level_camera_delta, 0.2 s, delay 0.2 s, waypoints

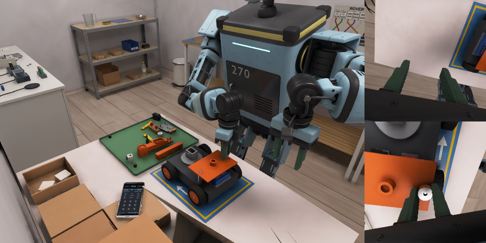R 149 585 747, 0 100 -1, 49 0 87, 23. L 286 465 562, 0 100 -1, -66 1 75, 55. Base. Camera 1517, -1 51 86, 100 2 0

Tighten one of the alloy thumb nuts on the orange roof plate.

R500501499500500500508 L500500500501501500500 B500500500
